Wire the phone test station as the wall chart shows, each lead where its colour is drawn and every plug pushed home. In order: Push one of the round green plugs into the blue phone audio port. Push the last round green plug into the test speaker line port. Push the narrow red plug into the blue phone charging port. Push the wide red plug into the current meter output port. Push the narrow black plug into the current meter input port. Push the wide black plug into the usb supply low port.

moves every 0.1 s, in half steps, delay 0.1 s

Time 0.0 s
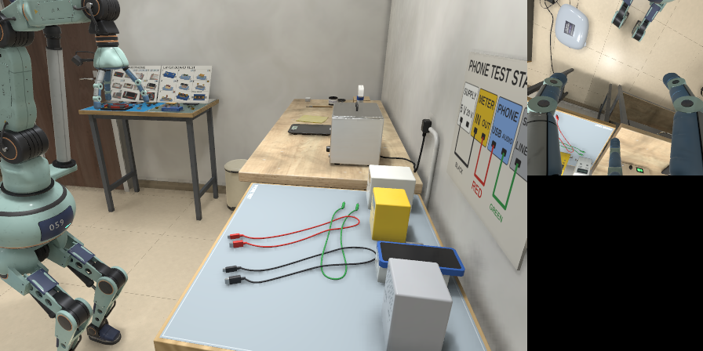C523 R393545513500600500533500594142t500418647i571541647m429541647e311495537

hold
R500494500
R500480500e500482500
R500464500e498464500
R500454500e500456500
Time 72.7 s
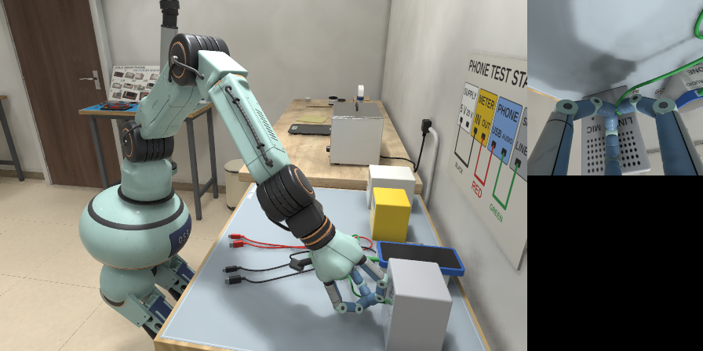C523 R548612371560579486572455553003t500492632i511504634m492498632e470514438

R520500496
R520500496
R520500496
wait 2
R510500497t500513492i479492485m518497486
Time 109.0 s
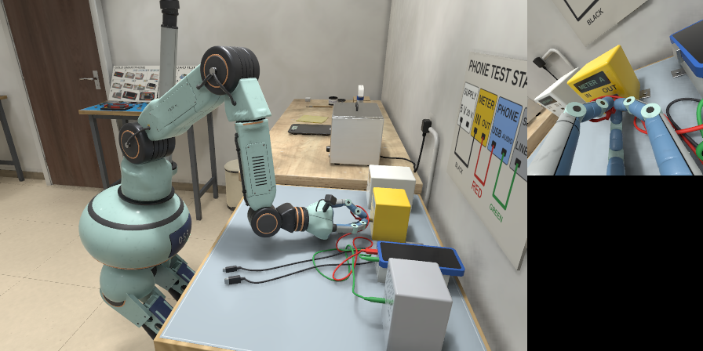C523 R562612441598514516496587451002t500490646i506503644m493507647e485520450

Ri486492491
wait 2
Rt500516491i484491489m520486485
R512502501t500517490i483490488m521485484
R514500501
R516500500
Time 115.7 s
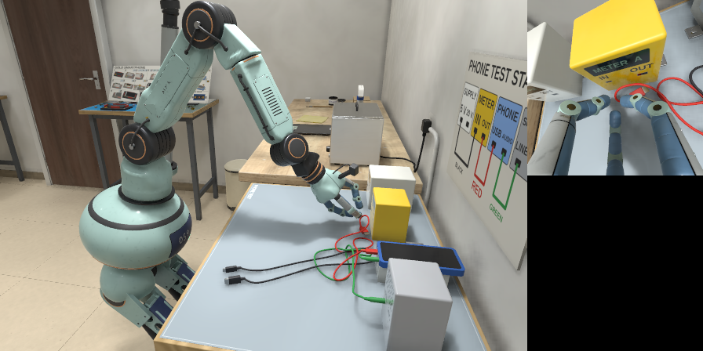C523 R561612455571571505443561446018t500483647i514509647m485509647e472496472

R510514501
R514520501
R512520501t500501500i499499500m501499500
R510514501t500504499i495497498m505497498
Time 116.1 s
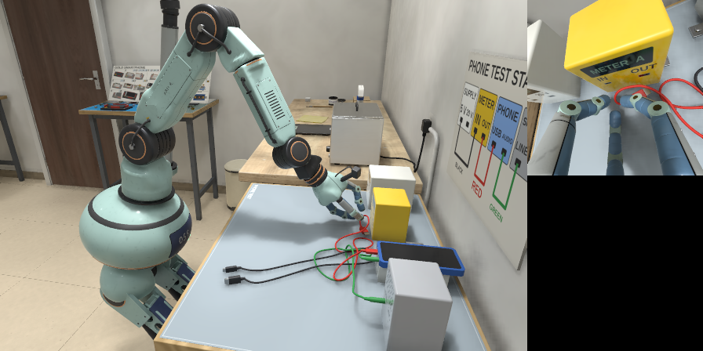C523 R563615455571571505443561446018t500483647i514509647m485509647e475499472

R508510501t500501500i500499500m501500500
R504506500i501500500m500500501
Ri502501501m499501501
hold
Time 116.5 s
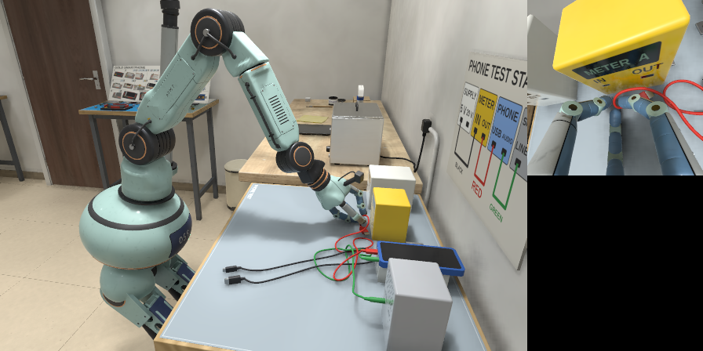C523 R565617456571571505443561446014t500485646i513507646m487508646e477500471

R500500500t500505500i496498500m505497500
hold
R502502500t500505500m505497500
Rt500505500i496498500m505497499
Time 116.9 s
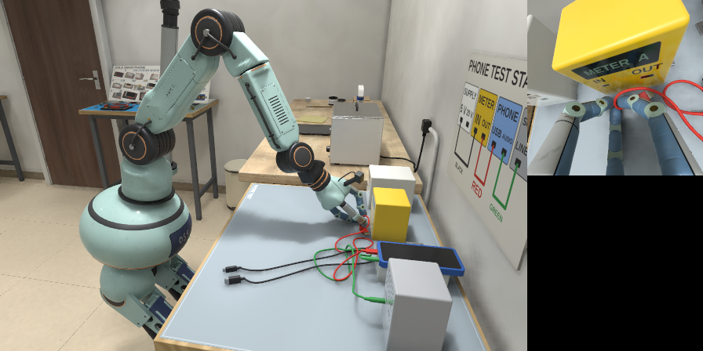C523 R565617455571571505443561446007t500489647i511506646m490506647e477501471

Rt500505500i496498500m505497499
Rt500506500i496497500m505496499
Rt500507499i495497499m506496499
Rt500503499i494496499m507496499
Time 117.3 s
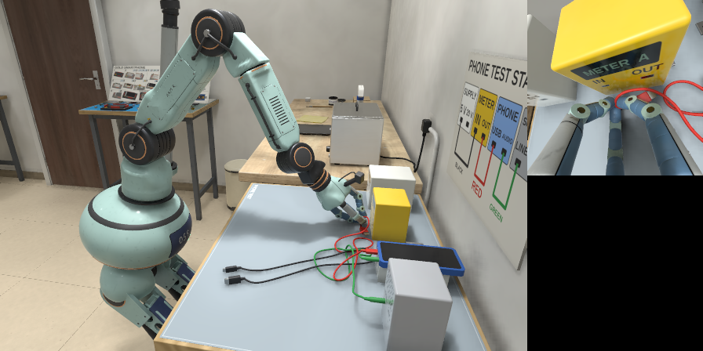C523 R565617455571571505443561446003t500492648i509505648m492505648e477501471

Ri493496499m503497498
Rt500508496i493495496m508494495
Rt500512495i489494493m513493492
Rt500513494i488494492m514493492
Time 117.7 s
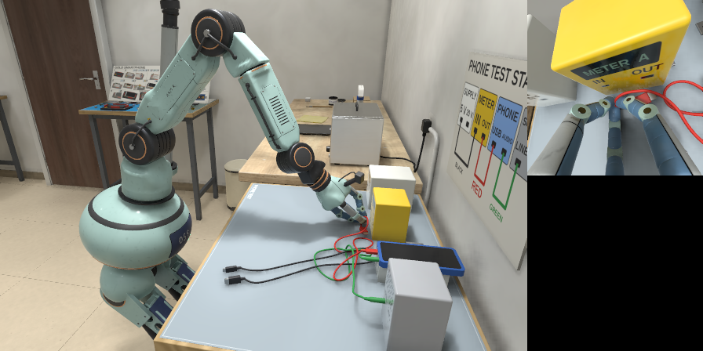C523 R565617455571571505443561446002t500492648i508505649m492504649e477501471

hold
hold
hold
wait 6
R496494502
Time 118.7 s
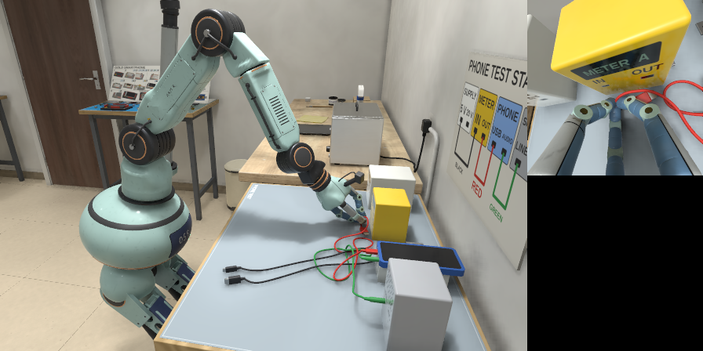C523 R565617455571571505443561446000t500495648i508505648m493504648e477501471

R492486505500498502500
R489478509503498508500
R483472514506500516500
R481466516506500520500
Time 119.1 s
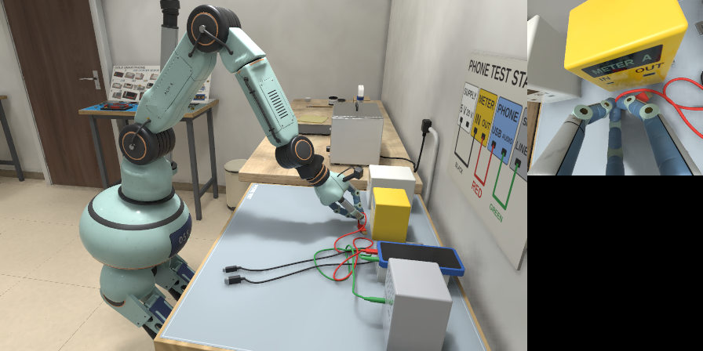C523 R563614457568573507441560446000t500495648i508505648m493504648e475499472

R479468514504500522500
R479470514504500524500
R479472514507500527500
R477476512507500529500
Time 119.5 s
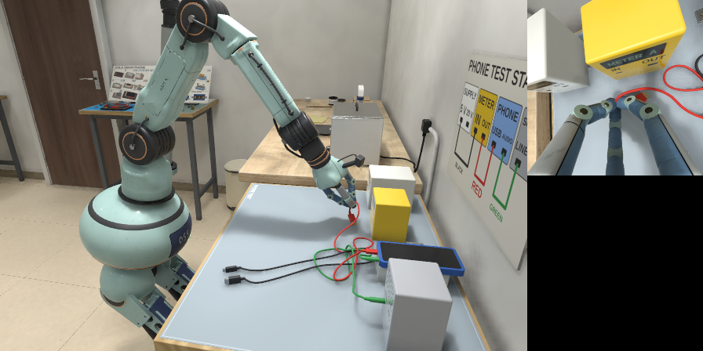C523 R558607460555583510432552448000t500495648i508505648m493504648e468493476

R481484508507500525500
R486490505504500520500
R492496503501500512500
hold
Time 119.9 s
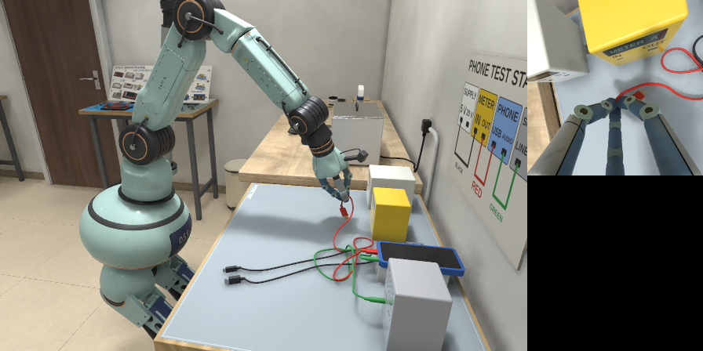C523 R555604462541590513424542450000t500495648i508505648m493504648e466492477

hold
hold
hold
R490502505501498508500
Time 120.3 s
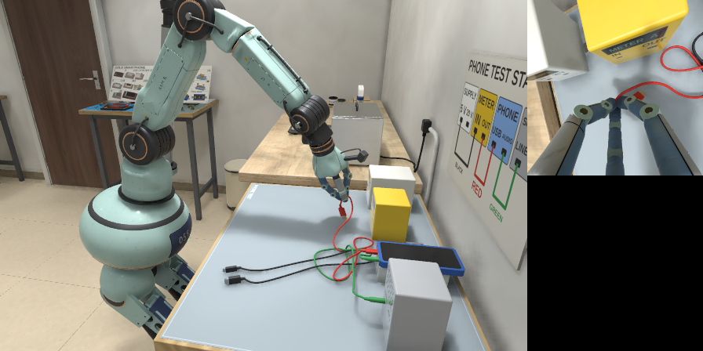C523 R554604462540591513424541450000t500495648i508505648m493504648e467492477

R481502512500496516500
R470504517492494521500
R460504522484492524500
R456506524481492528500
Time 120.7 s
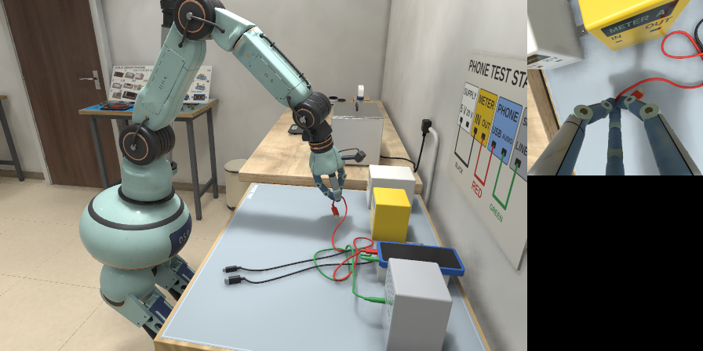C523 R549605465528595511421529446000t500495648i508505648m493504648e466491478

R456510526479492532500
R462514524476492539500
R468518521474494545500
R475518516473496549500
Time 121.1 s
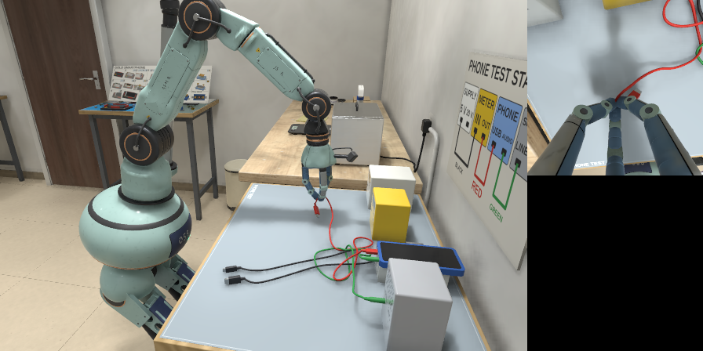C523 R539607470503600495421499439000t500495648i508505648m493504648e468492483

R481516516471496549500
R485516513471498549500
R487516513471500549500
R491518511470502547500
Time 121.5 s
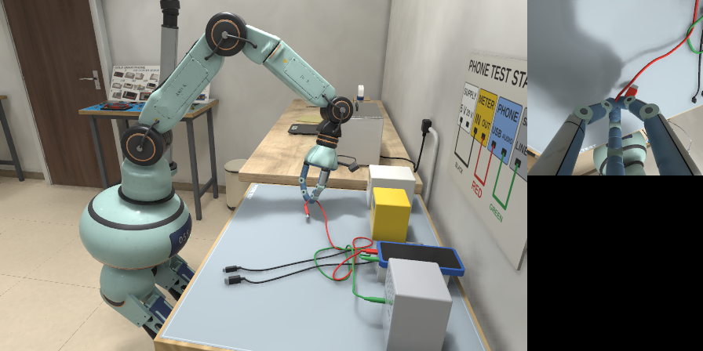C523 R534610472468591474430459442000t500495648i508505648m493504648e481501487

R493522509472504543500
R495528507477504532500
R496530502484504522500
R498528500493502511500
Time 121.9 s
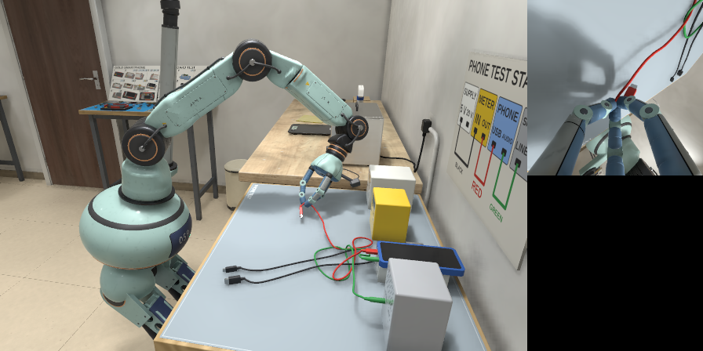C523 R532614473444572460444431454000t500495648i508505648m493504648e496517493

R498524500
R498514502
hold
hold
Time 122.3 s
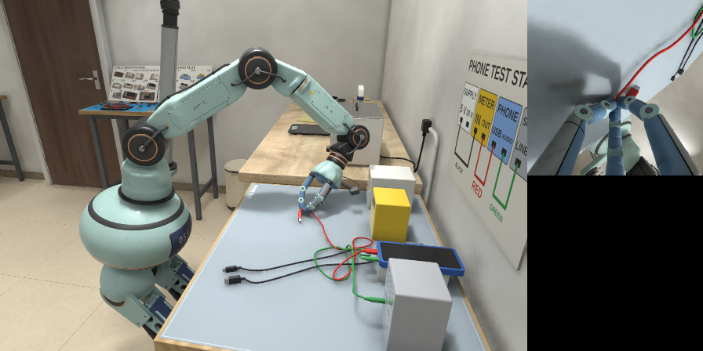C523 R532618473442570459446429455000t500495648i508505648m493504648e499522493

hold
R500482498
R496464496500502500500
R481462488500512500500
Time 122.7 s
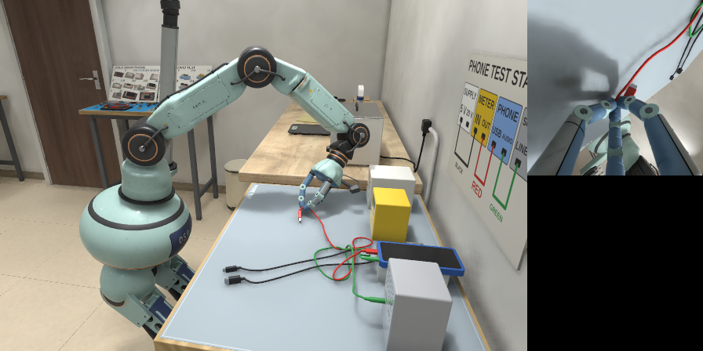C523 R532616473442570459446429455000t500495648i508505648m493504648e499522493

R462470478500522500500
R446484465500530502500
R437492454500536502500
R436498446500540500500
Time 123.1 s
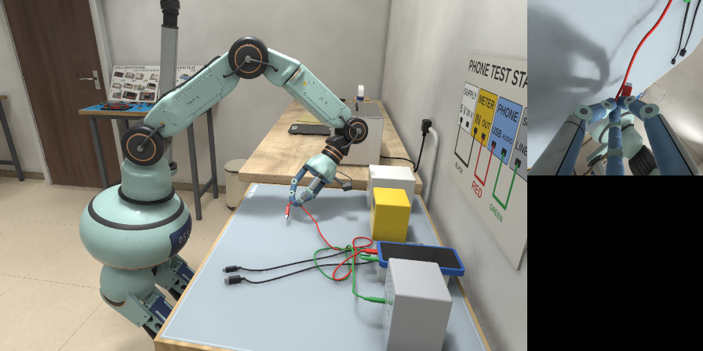C523 R522610467435570470439429466000t500495648i508505648m493504648e494515489

R442500441500540500500
R450504439500538500500
R458508444500532500500
R474514460500522500500
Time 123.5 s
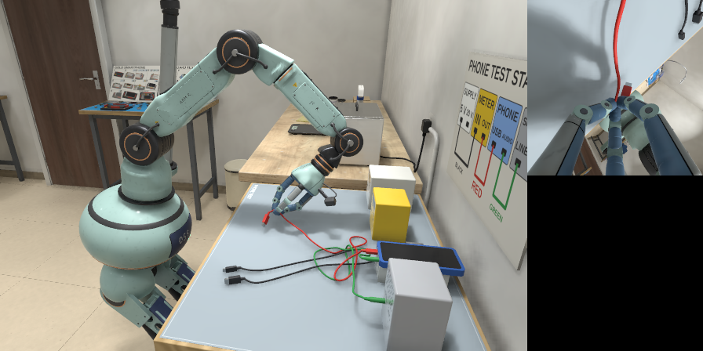C523 R510611455430570490431429485000t500495648i508505648m493504648e490511478

R486518479500512500500
R493522491
R498524498
R500524500
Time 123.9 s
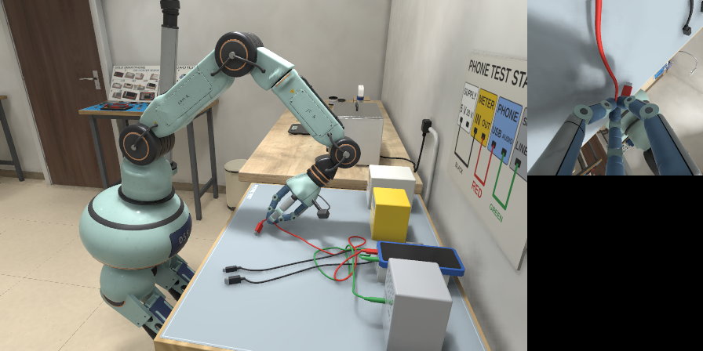C523 R507615451429570496430429490000t500495648i508504648m493504648e489512472

R502522500500500500500
R500514500
hold
hold
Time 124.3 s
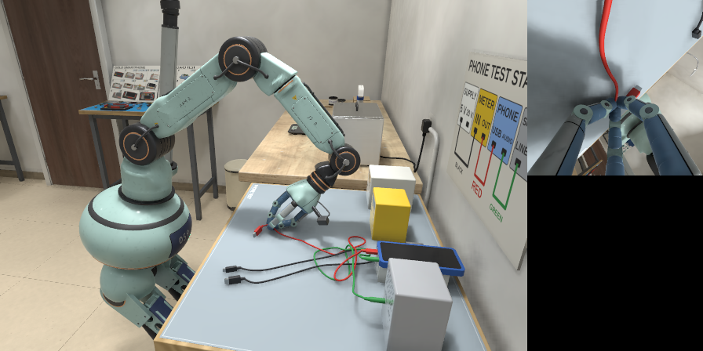C523 R507619451429570496430429490000t500495648i508504648m493504648e491515472

R500498500
R500496500t500506496i491495494m509495494
R500496500t500498498i498499497m501499497
R500496500t500490499i504503498m494504498
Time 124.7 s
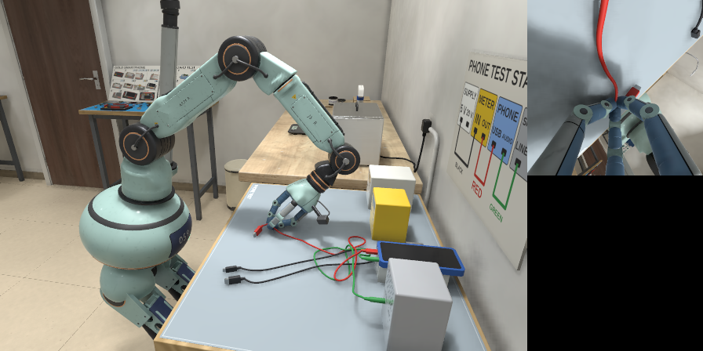C523 R507618451429570496430429490000t500495647i509504648m493504648e491515472

R502496502t500489500i506504499m492505499
R505498506t500490500i506504500m492505500
R507498511t500496500i504503500m496503500
R510498517i501501500m499501500
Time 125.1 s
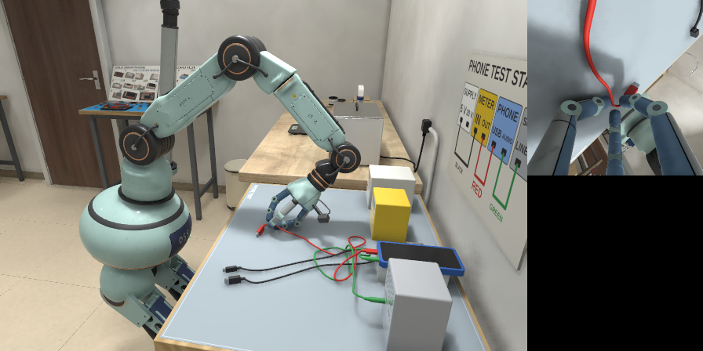C523 R507618452429570496430429490017t500484646i514508646m486508646e491514472

R512496521
R514492523
R514484521
R514474519
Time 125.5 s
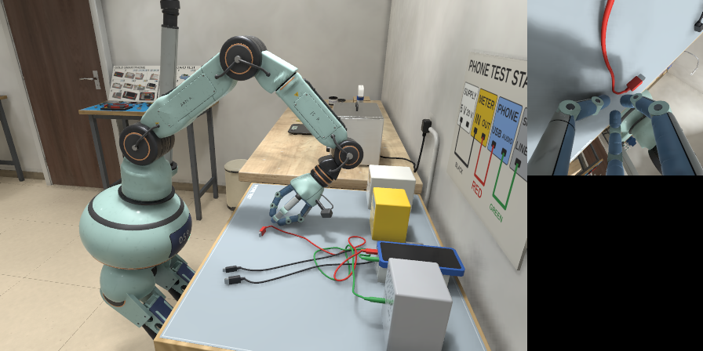C523 R510616457429570496430429490018t500483646i515509646m485509646e492515474

R511470513
R507470507
R504482504
hold
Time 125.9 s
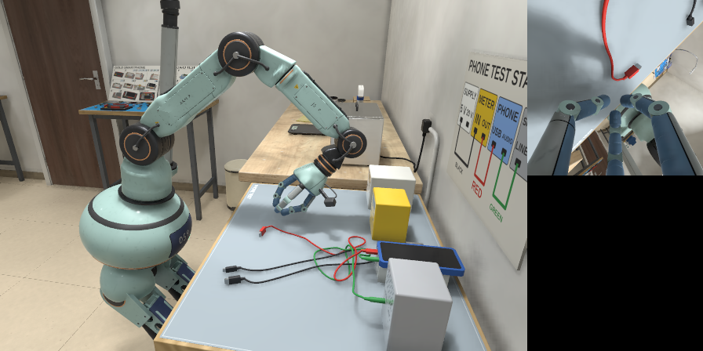C523 R512610459429570496430429490018t500483646i515509646m486509646e490512476

R500500500
hold
R498500500502498500500t500499500i501501500m498501500
R498500500510488501500
R498500500520474502500t500499500
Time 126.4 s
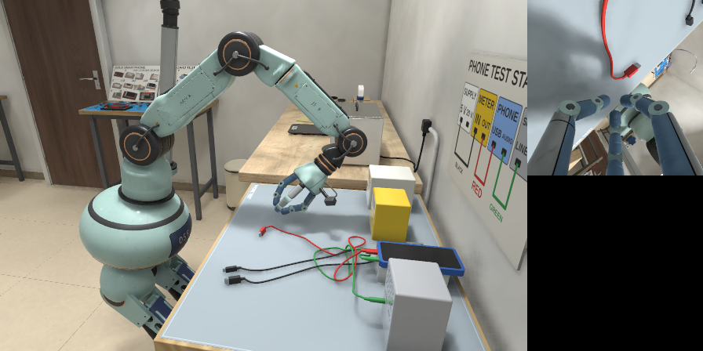C523 R512610459429570496430429489019t500483646i515509646m485509646e490512476

R498500502530458501500
R498500502540446502500
R496500502547438503500
R496500500547436505500
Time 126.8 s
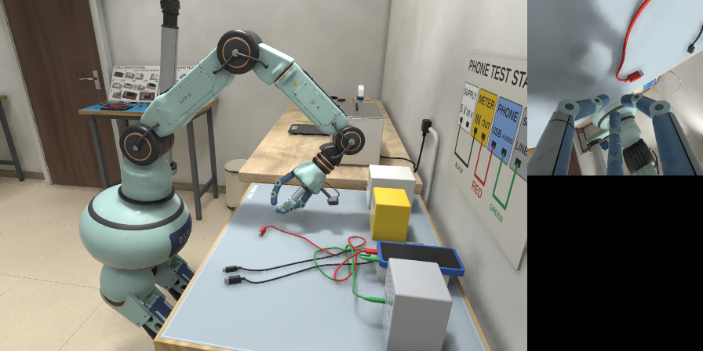C523 R512610460430571491440434455021t500482646i516509646m484509646e490511478

R496498500545436508500
R496500502545436510500
R496500502545436512500
R496500502546436514500
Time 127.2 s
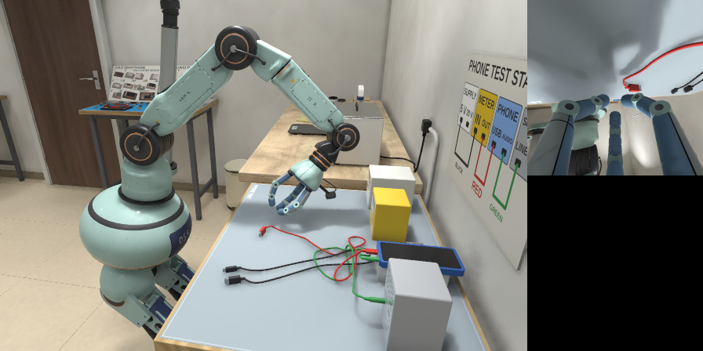C523 R511610460432572482476456413021t500482646i516510646m484510646e488509480

R498500502546436516500
R496500502546436518500
R496500500544436520500
R496500500544436520500
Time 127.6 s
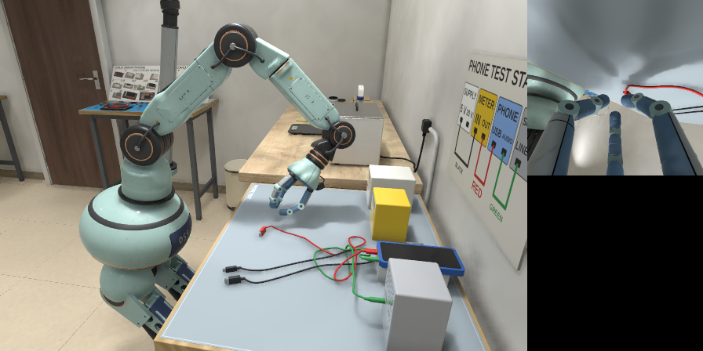C523 R510610460435571475525489404021t500482646i516510646m484510646e487507482

R496500502544436520500
R496500502542436522500
R496498502543436526500
R496500502541438526500
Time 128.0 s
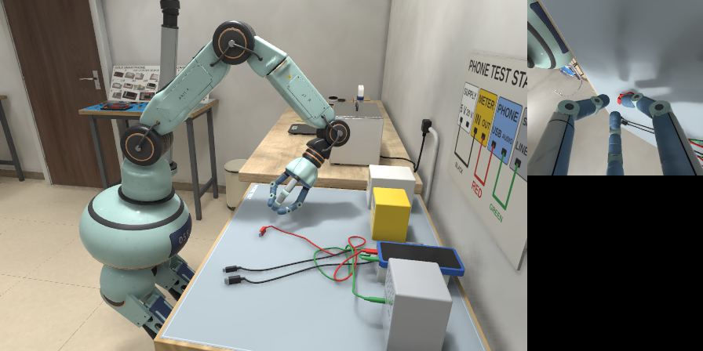C523 R510610460437571467566525429021t500482646i516510646m484510646e486506484

R496500502541438528500
R496500502541438528500
R496500500541438530500
R496500502539440532500
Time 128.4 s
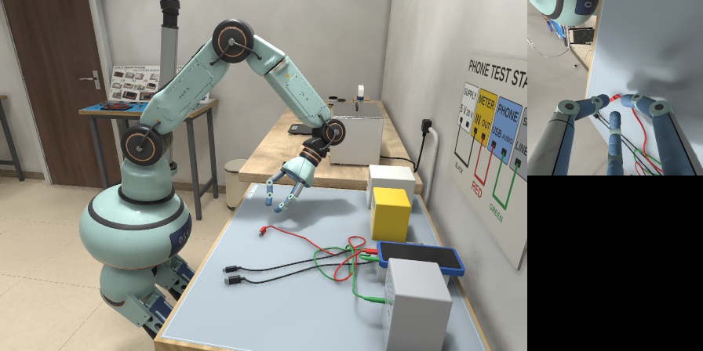C523 R509610460440570460580556478021t500482646i516510646m484510646e485505486

R498500502540438534500
R496500502540438534500
R496500500538440537500
R496500500536442537500
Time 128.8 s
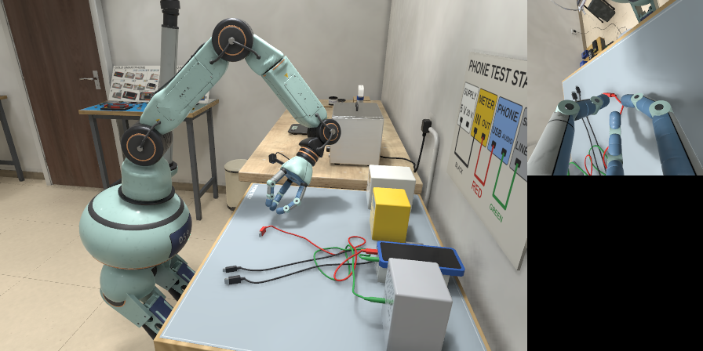C523 R508610460443568454560573532021t500482646i516510646m484510646e485504488

R496502502536442539500
R496500502536442539500
R496500502536442541500
R496500502536442543500
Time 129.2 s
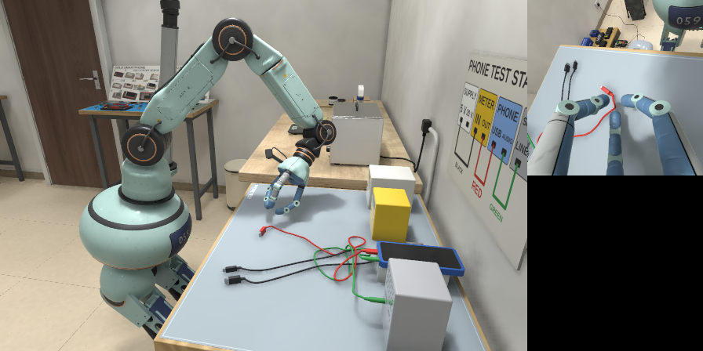C523 R507610460445565448516570570021t500482646i516510646m484510646e484504490

R496500502535442545500
R496500500532444543500
R496502500533444545500
R496500502533446547500
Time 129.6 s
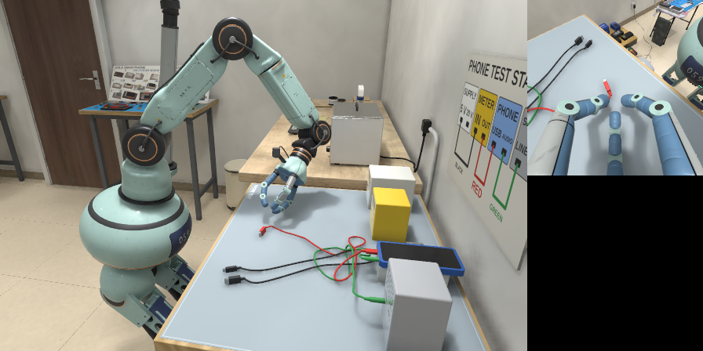C523 R507610460449563441462545581021t500482646i516510646m484510646e484504492

R496500502533444549500
R496500500531444549500
R496502500531446551500
R496502500529448551500
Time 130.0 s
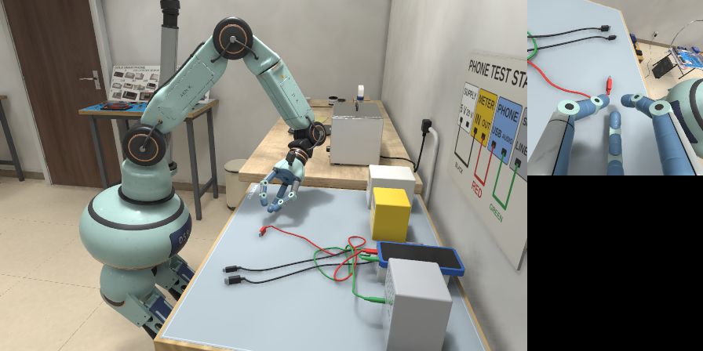C523 R506610460452559435422504562021t500482646i516510646m484510646e484503493

R494502499527454548500
R493506493522460542500
R492512485513474527500
R490514479505488512500
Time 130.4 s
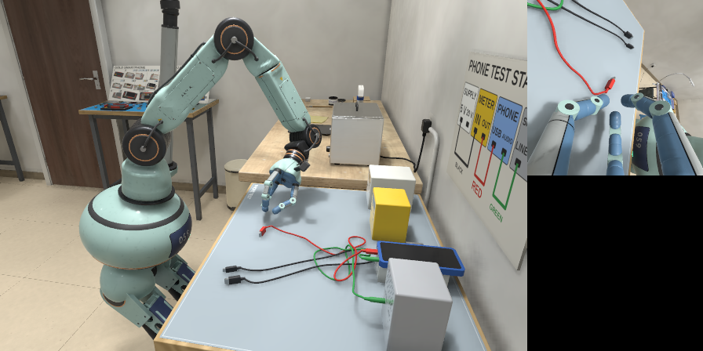C523 R505610460455556431411464528021t500482646i516510646m484510646e484504494

R492510485
hold
hold
hold
hold
